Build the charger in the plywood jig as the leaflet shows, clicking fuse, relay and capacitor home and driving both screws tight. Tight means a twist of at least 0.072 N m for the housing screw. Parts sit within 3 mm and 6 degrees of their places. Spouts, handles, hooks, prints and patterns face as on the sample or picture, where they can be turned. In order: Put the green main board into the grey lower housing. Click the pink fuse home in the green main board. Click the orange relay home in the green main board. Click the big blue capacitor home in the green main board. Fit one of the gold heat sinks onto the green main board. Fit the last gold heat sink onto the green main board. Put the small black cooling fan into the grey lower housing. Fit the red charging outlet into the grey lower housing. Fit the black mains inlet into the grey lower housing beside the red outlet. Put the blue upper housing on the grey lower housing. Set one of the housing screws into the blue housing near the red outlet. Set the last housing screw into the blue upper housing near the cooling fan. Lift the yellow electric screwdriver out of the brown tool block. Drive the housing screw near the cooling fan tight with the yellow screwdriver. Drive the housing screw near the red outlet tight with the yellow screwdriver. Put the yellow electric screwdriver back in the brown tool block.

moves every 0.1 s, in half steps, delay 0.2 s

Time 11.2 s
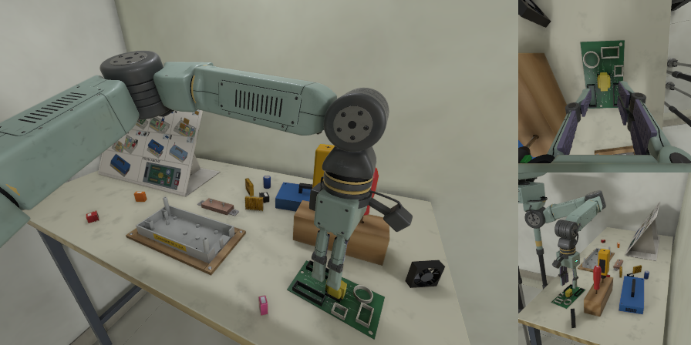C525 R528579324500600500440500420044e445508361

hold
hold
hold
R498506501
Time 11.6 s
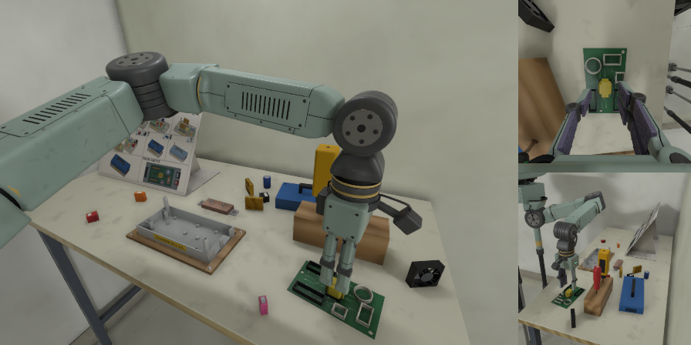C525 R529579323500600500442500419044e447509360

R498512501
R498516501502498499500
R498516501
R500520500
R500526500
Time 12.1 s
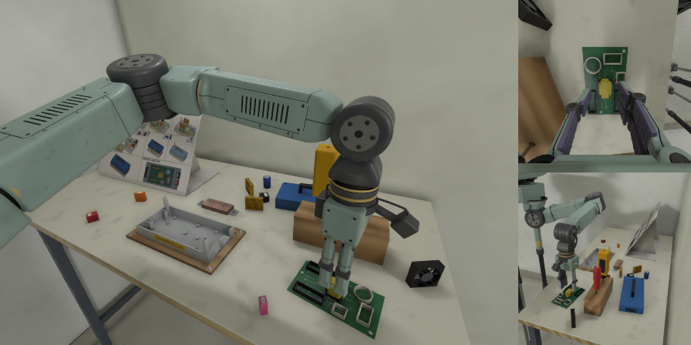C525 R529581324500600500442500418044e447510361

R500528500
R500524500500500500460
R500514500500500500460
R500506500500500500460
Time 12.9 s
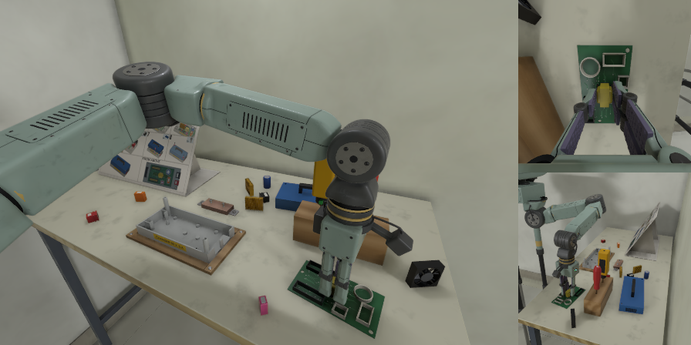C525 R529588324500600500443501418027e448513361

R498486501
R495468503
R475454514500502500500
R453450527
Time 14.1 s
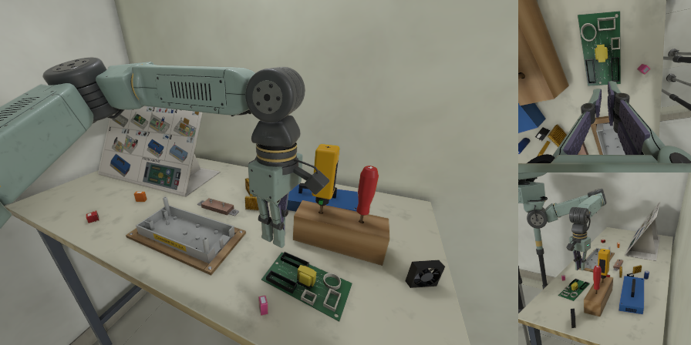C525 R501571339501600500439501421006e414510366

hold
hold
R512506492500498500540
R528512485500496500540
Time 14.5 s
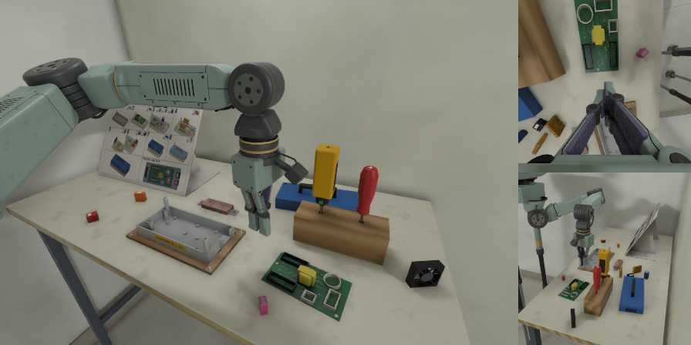C525 R496570342500600500439500421000e409510365

R549520473500496500540
R563526464500494500540
R569530459500492500533
R568528462499492498500
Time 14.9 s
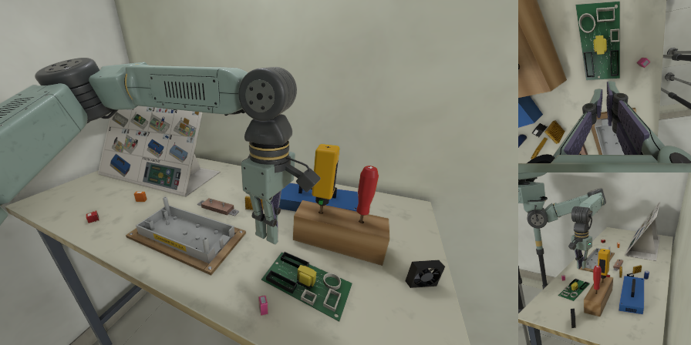C525 R502573339500600500440500420011e416510366

R552522469
R533514480501496497500
R515506491
R505502497
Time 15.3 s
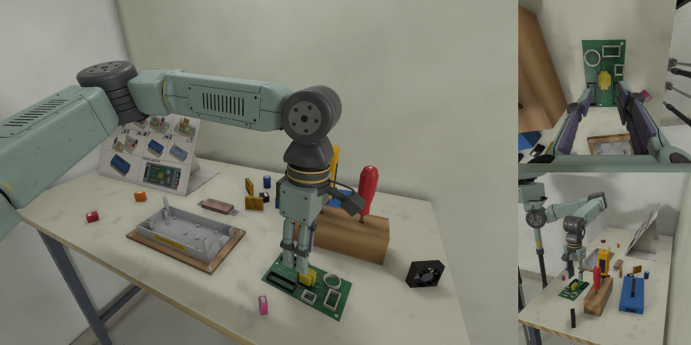C525 R515578331500600500444499417044e432512365

hold
hold
hold
R500506500
R498514501499500503500
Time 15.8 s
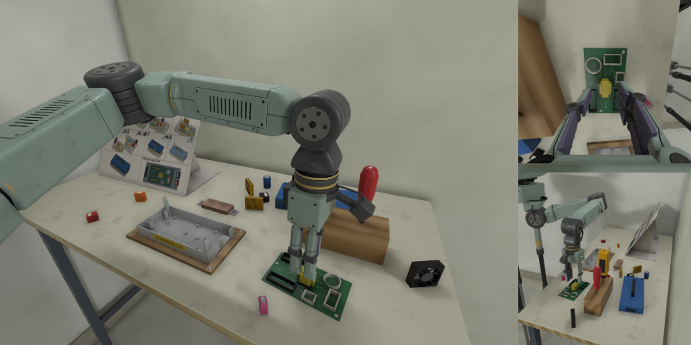C525 R517579330501600500445500416044e434512365

R498516501
R498516501
R500520500
R500526500
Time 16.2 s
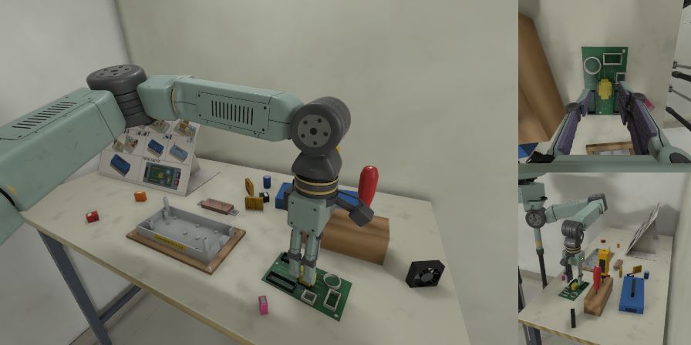C525 R517582330499600500445499416044e434513365

R500526500
R500522500500500500460
R500514500500500500460
R500506500500500500460
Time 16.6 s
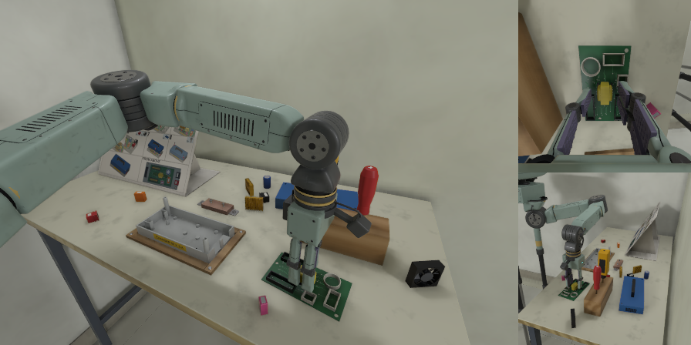C525 R517587330499600500445499416044e435515366

R500502500500500500464
hold
hold
R498484501
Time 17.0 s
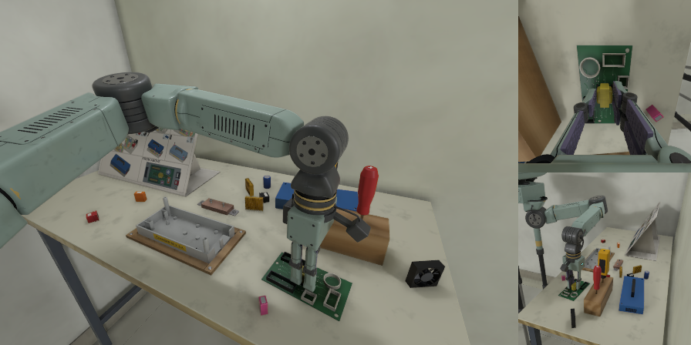C525 R517588330499600500445499416027e435516366

R496468502
R480448509500498500500
R461438516500496500500
R438438527500494500500
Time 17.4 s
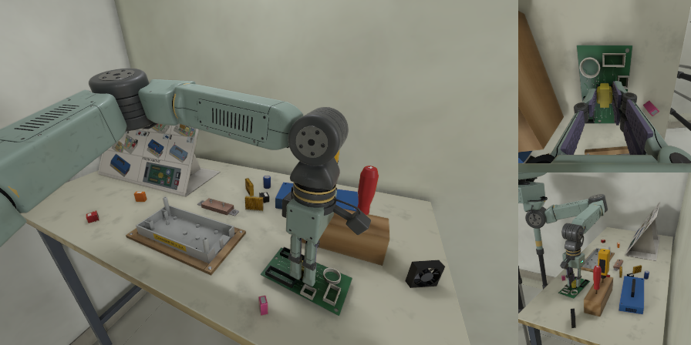C525 R516584330499600500445499416026e434515366

R421450535500492500500
R411460542500490500500
R408468543499492503500
R406474544499494503500
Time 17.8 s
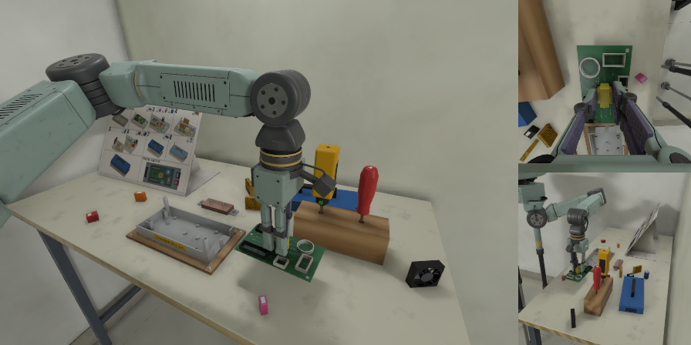C525 R502572337501600500450500414026e419509365

R407478546
R406484549
R405490551500502500500
R406496553500504500500
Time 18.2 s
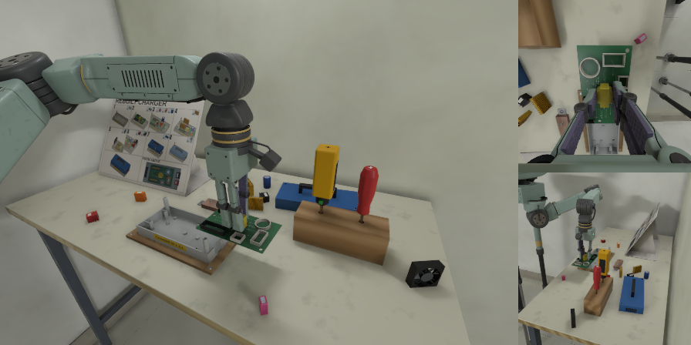C525 R482566346500600500453500412026e396508362

R406502553501504502500
R407508552501500502500
R415518549500496500500
R434536538500494500500
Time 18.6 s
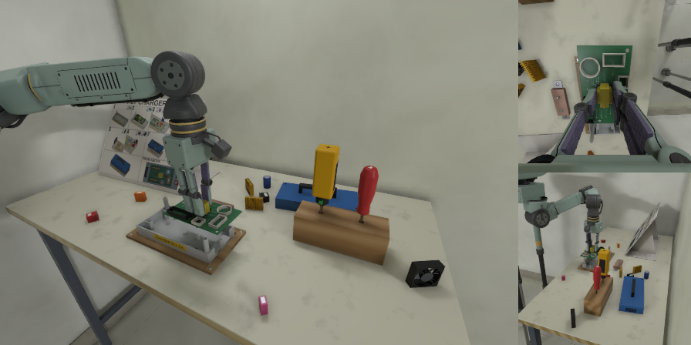C525 R460566359500600500451500413026e370514353

R453552527501494502500
R475550514501496502500
R490538507
R498520501
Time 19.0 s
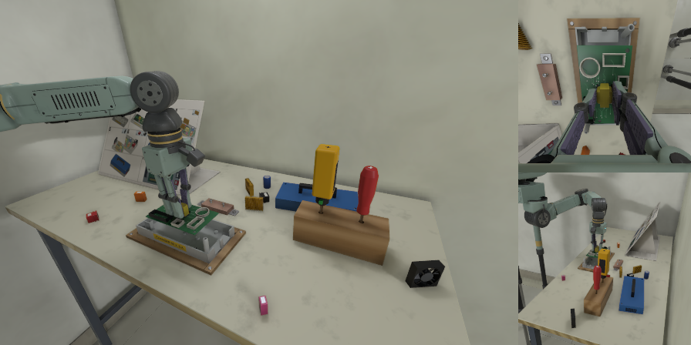C525 R449574364500600500454500411026e361519348

R502508499
hold
hold
hold
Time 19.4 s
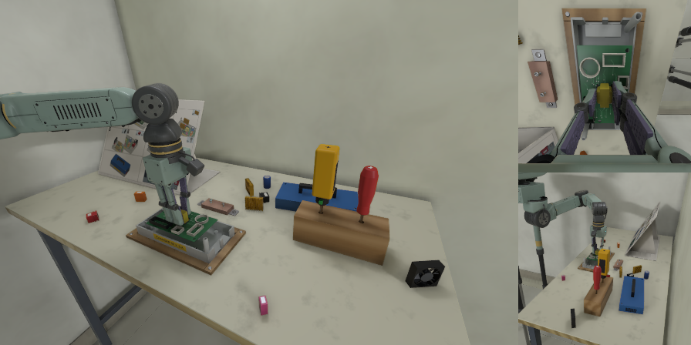C525 R449578365500600500455500411026e360522348

R501506502
R503514501
R503520501
R502520499
R499520498
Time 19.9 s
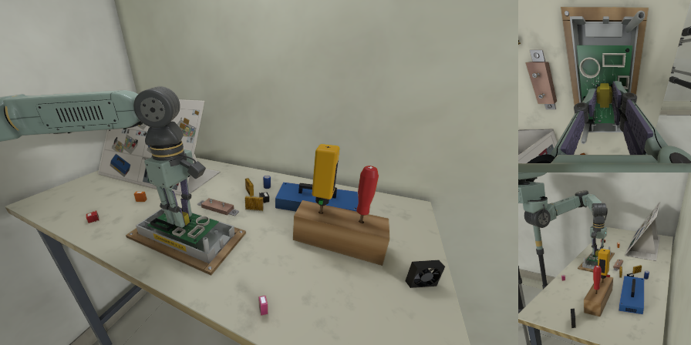C525 R449580365500600500455500411026e360522348

R500520500
R500520500
R500516500
R500508500
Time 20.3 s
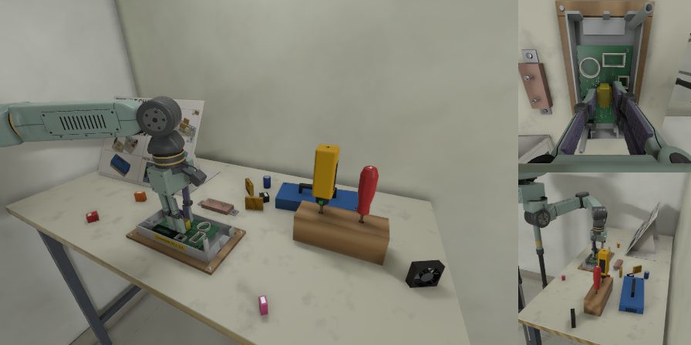C525 R449585365500600500455500411026e360525348

hold
hold
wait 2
R500502500502500499510
R500502500502500499509
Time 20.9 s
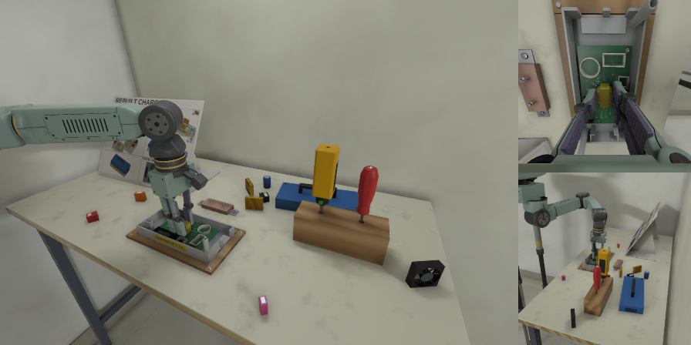C525 R449586365500600500455500411026e360525349

hold
hold
hold
hold
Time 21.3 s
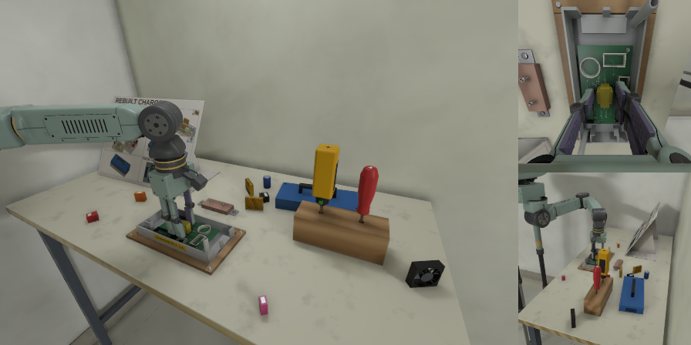C525 R449586365500600501455500411035e360525349

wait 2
R500486500e500502500
R502470499
R507454492500498500500
R517446479
R535452457500498500500
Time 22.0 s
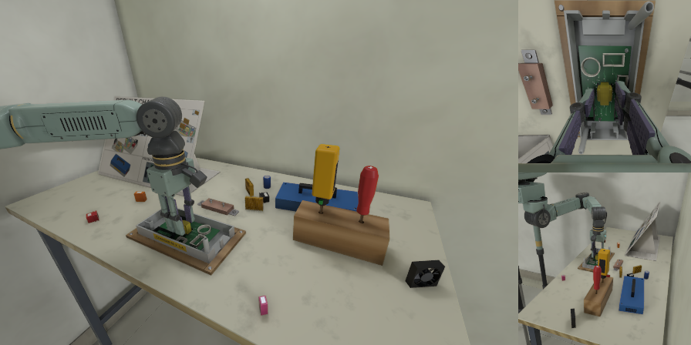C525 R449583365500600501455501411035e360525348

R552462436498496501500
R563474426498492501500
R566484423500488500500
R568494424499482498500
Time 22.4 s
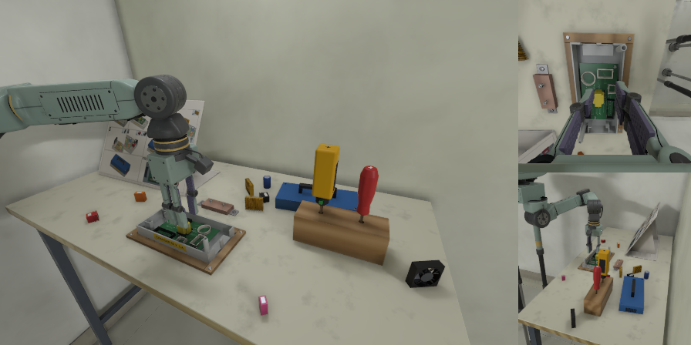C525 R456573356500600500457500410035e366518351

R571500425499474498500
R574504426499468498500
R574510428497464499500e600470526
R575514429497458499500e607500531
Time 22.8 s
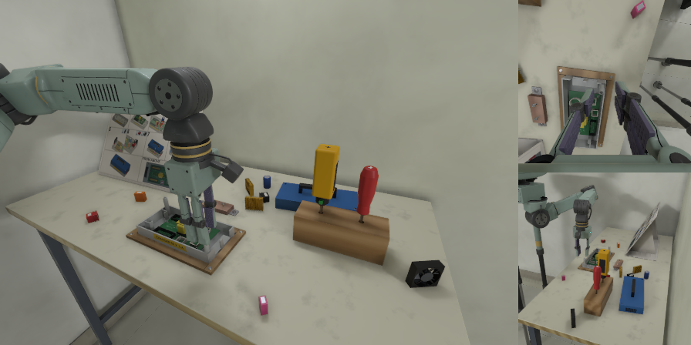C525 R471571340500600501469501405035e382510358

R576518431499454498500e613504524
R570522436500456500500e607504516
R560524445500460500500e597520514
R542528463499470498500e567528511
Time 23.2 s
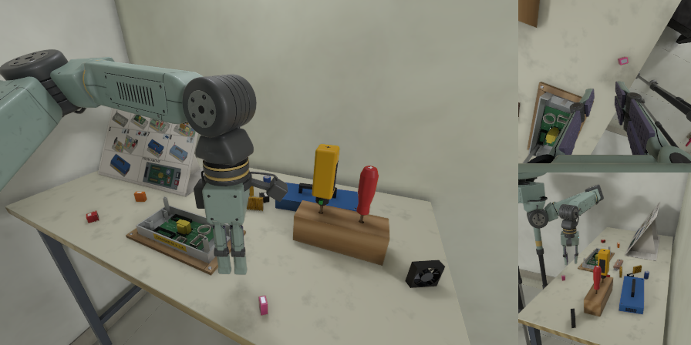C525 R487574325500600500498500400035e406507364

R523528483499484498500e534520506
R508516494499494498500
hold
hold
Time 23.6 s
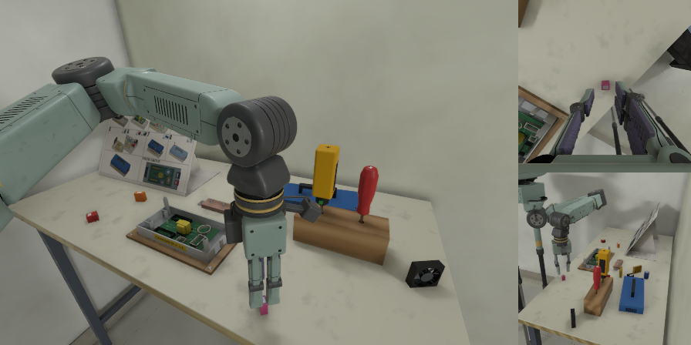C525 R496580316500600500520500402035e421510366

R501500502
hold
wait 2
R500512500
R501524502502498499500
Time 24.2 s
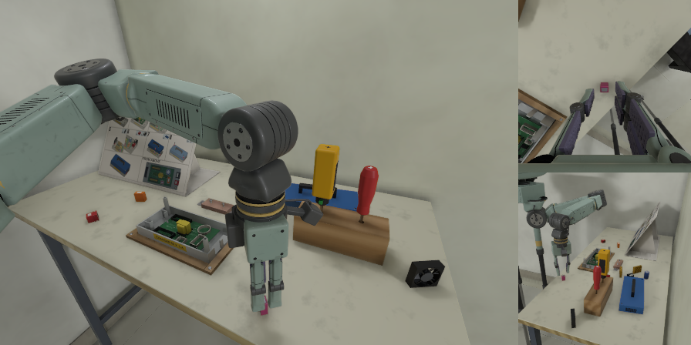C525 R497580316500600500520500402035e421511366

R500528500
R500526500500500500465
R500516500
R500508500
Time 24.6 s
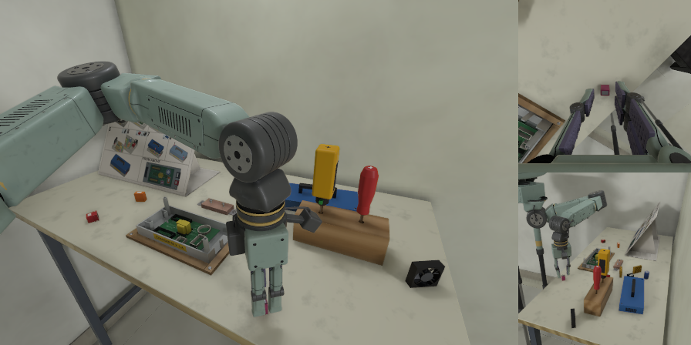C525 R497584316500600500521500402035e422512366

hold
hold
hold
hold
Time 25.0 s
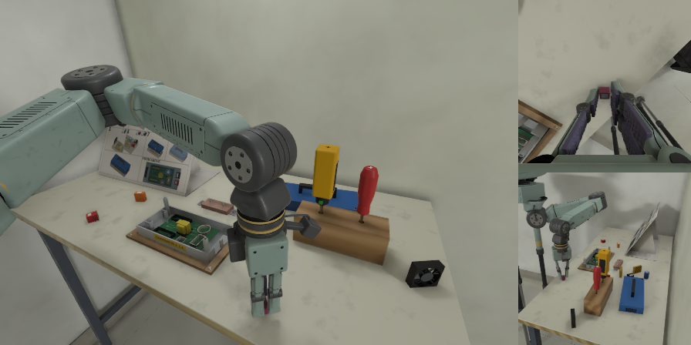C525 R497587316500600500521500402017e422513367

hold
R498484501
R495468503500498500500
R479456512500490500500
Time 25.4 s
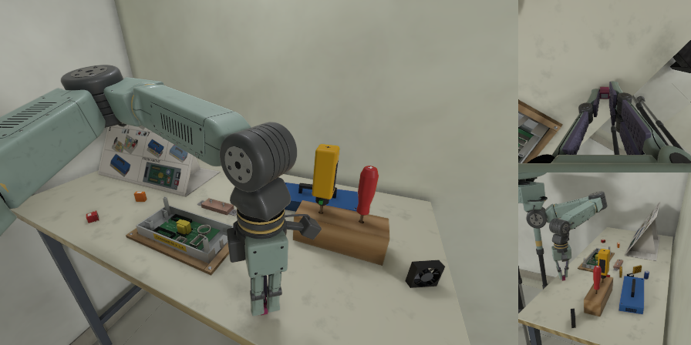C525 R497587316500600500521500402016e422513367

R458452524500482500500
R433460536501472502500
R417470545499466503500
R411478550498464501500
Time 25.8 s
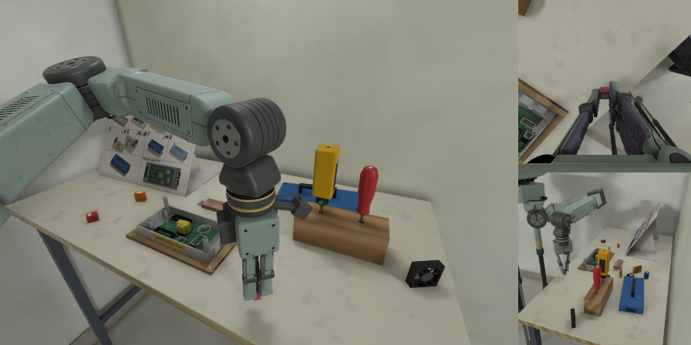C525 R492578319501600500527500404015e415509366

R410482553500466500500
R410486558501466502500e378512460
R416490561499466503500
R426496572499458503500
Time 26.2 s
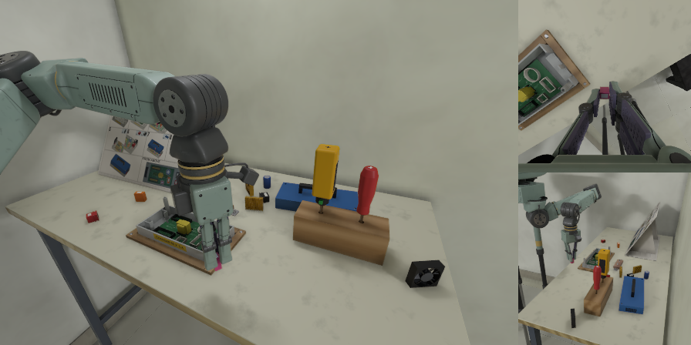C525 R474573329501600500551500414015e388507360

R435500579500452500500
R441508583500450500500
R452514576501452502500
R469520552501466502500
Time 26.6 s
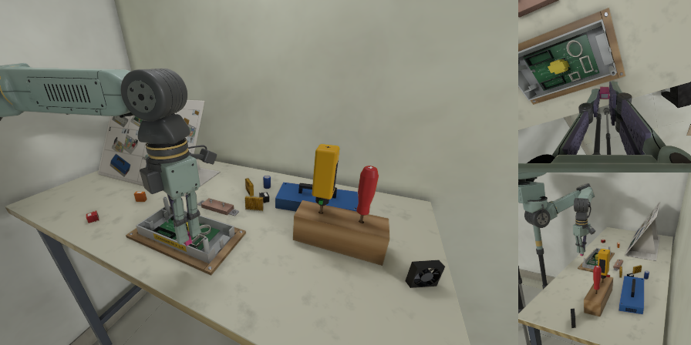C525 R458571344501600499574499433015e367511350

R483522530503480501500
R493516512
hold
hold
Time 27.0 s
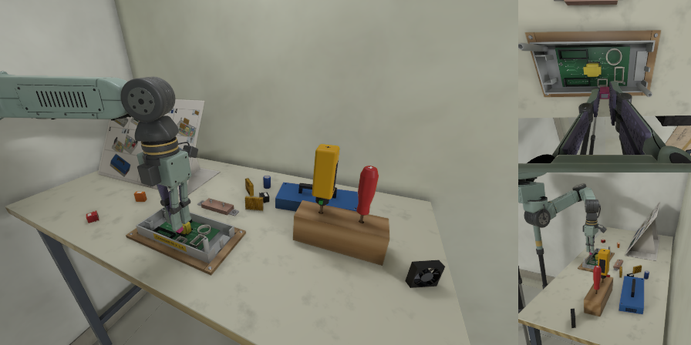C525 R450575355500600500589500454015e360512345

hold
hold
R501508502
R501518502
R501530502
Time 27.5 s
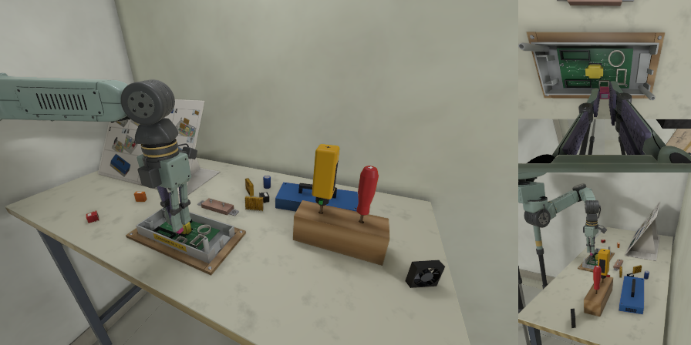C525 R450576356500600500589500455015e360512345

R500534500502500499500
R500534500
R500526500
R500522500
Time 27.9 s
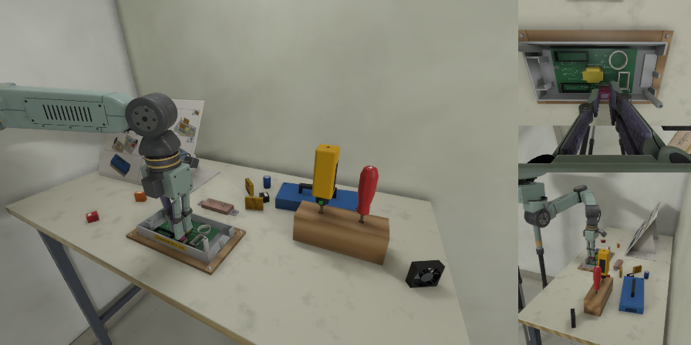C525 R450582356500600501589500455015e360514346

R500522500
R500526500
R500530500
R500532500
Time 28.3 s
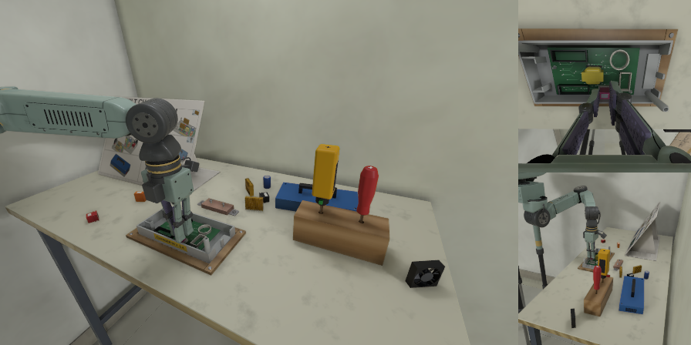C525 R450584356501600501589500455015e360515346

hold
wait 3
R500520500
R500508500
R500500500
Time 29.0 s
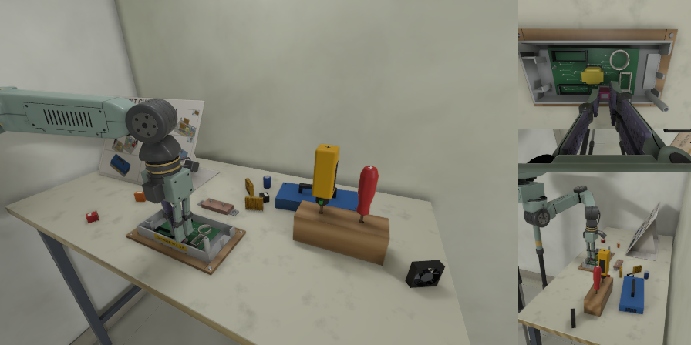C525 R450584356501600501589500455015e360515346

R500496500
R500494500
hold
hold
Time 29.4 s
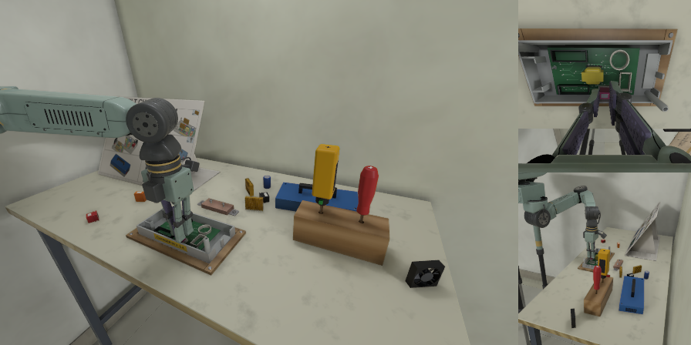C525 R450584356501600501589500455015e360515346

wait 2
R500502500
R500506500500500500510
R500504500500500500509
hold
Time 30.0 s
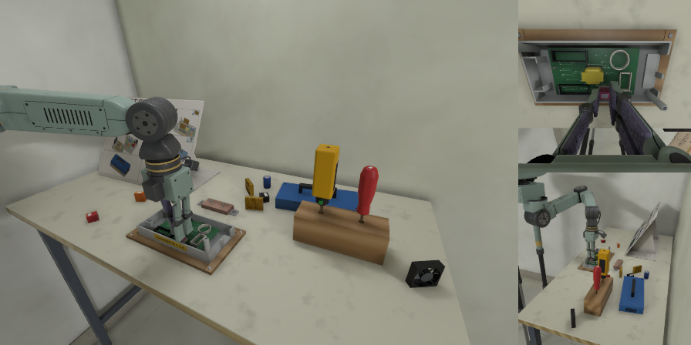C525 R450583356501600501589500455015e360515346

hold
hold
hold
R500486500
R496470502500502500500e495494494
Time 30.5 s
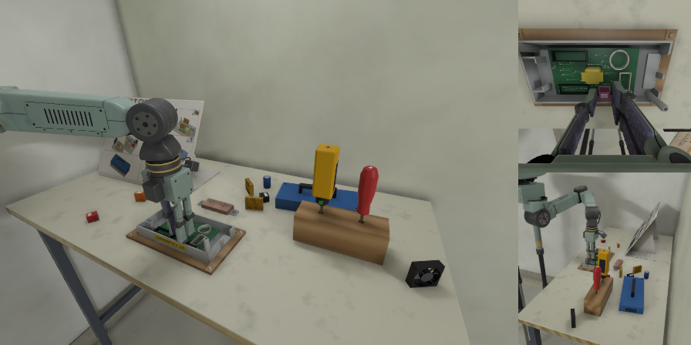C525 R450584356501600501589500455024e360515346

R485458511500506500500e487494486
R472456526500514500510
R452464544498522501500
R436476561498530501500
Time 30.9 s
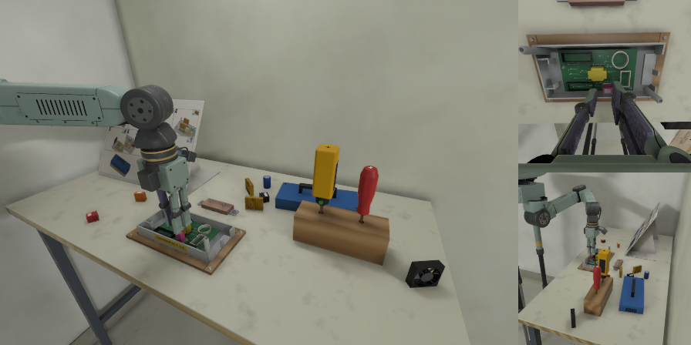C525 R448577358501600501588500452024e359514344

R428486569500540500500
R429494571501546502500
R429498575501552502500
R430502577501554502500
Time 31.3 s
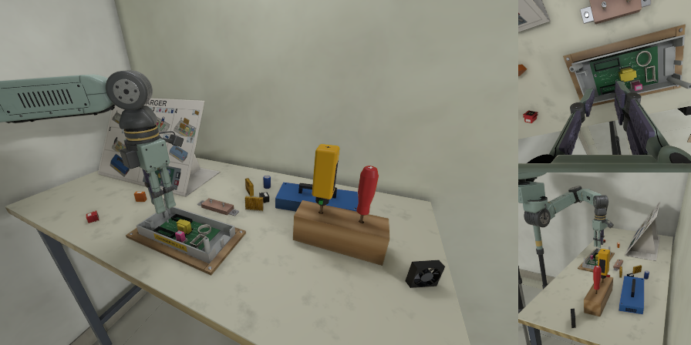C525 R434572371501600500573499432034e351517338

R430504577501556502500
R430506577501558502500
R433508578502558499500
R436514576502556499500
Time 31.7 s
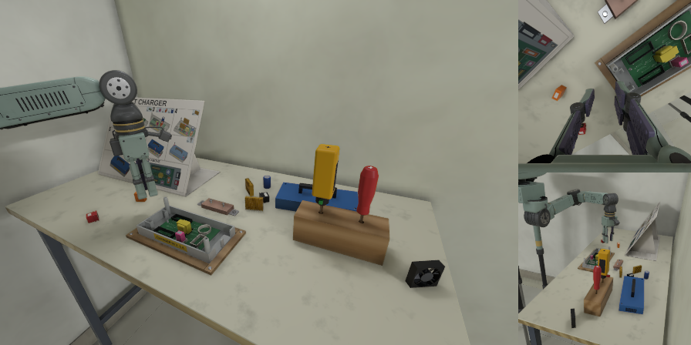C525 R419572387500600500541499409034e347523334

R441520572501550502500
R450524563501544502500
R466528545503532501500
R483526526503518501500
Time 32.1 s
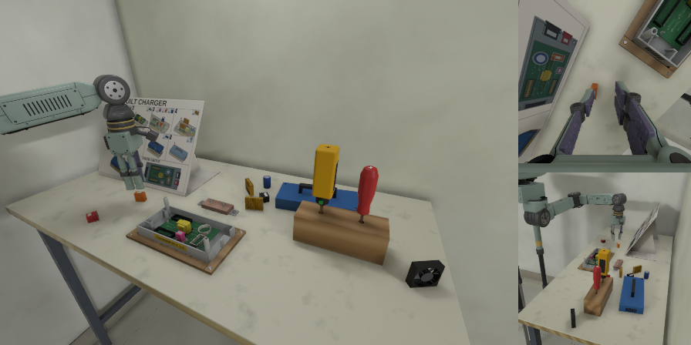C525 R405576404501600499500499400034e347528336

R496518511
hold
hold
hold
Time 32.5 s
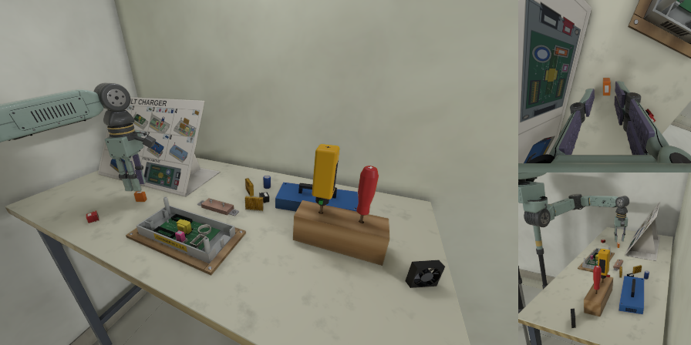C525 R402580407500600499492499400034e347530336

hold
R499506498
R500512496
R502516495501498502500
R502516495
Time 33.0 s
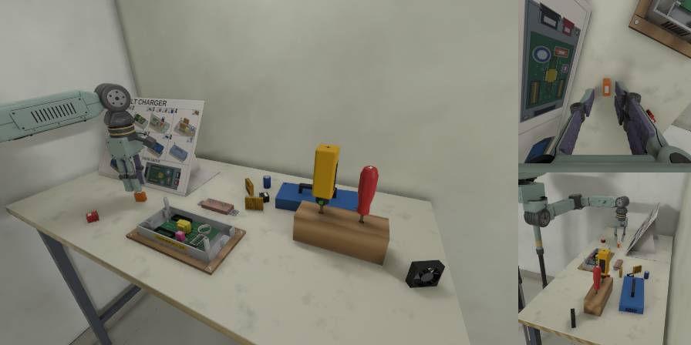C525 R402580407500600500492500400034e347530336

R501518497
R499522498
R500522500
R500518500500500500466
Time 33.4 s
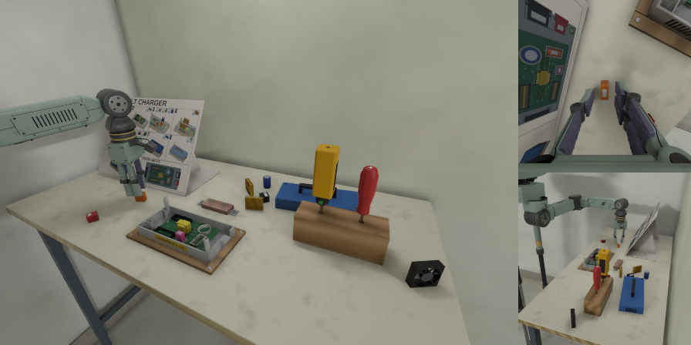C525 R403584406499600500493500400034e347532336

R500510500
R500506500
hold
hold
